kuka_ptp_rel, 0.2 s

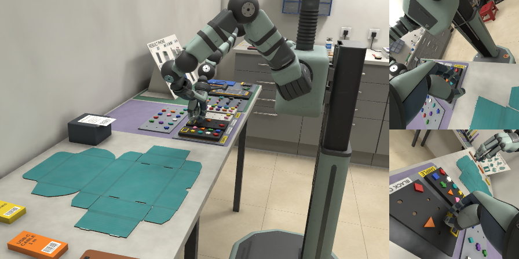R joints 116 14 55 106 18 -12 -78, 413 69 35, -1 1 -100, 4 100 1, 6, tips 13 25 104, 13 50 105, 5 37 56, -9 35 49. L joints 150 18 -24 107 -41 -66 -115, 373 286 115, -1 0 -100, 51 86 0, 21, tips 12 -23 105, 20 -56 105, 5 -56 106, -8 -34 55. Torso joints 686. Base. Camera 48 1477 557, 25 -90 -36, -96 -28 4

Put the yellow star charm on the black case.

R: PTP_REL {A1 -0.17, A2 -0.21, A3 -0.03, A4 -0.17, A5 -0.06, A6 0.10, A7 -0.01}
R: GRIP(0.0)
L: GRIP(21.2)
